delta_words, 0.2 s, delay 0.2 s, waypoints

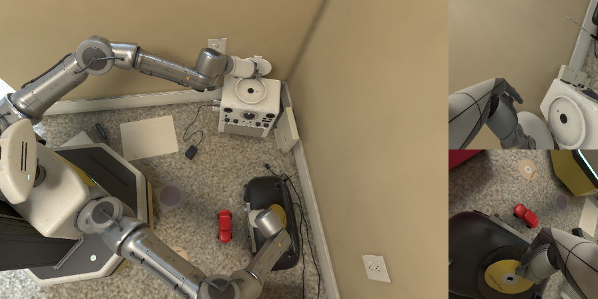R 259 1184 122, 65 74 17, -76 64 12, 0, tips 17 41 134, 18 55 135, 7 48 69, -11 46 61. L 153 936 659, 26 82 52, -96 17 21, 51, tips 11 -5 134, 16 -97 136, 7 -47 80, -11 -44 72. Camera 1394, 6 94 34, 100 -6 0

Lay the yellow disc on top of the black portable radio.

R left 3 down 6 ccw 1t503508498i501494498m500500499r500500499 L down 1 away 1 open 1t500500500i500500500m500500500r500500500
